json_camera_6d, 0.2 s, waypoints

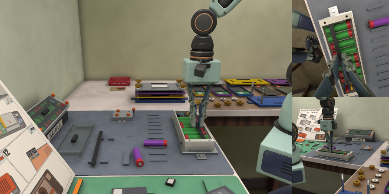R 154 70 688, 0 96 29, -100 0 -1, 9. Base. Camera 1146, 0 -95 -30
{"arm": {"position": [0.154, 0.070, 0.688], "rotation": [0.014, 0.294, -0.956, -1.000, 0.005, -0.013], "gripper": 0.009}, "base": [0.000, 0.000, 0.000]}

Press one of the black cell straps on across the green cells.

{"arm": {"position": [0.155, 0.070, 0.688], "rotation": [0.013, 0.294, -0.956, -1.000, 0.004, -0.013], "gripper": 0.000}, "base": [0.000, 0.000, 0.000]}
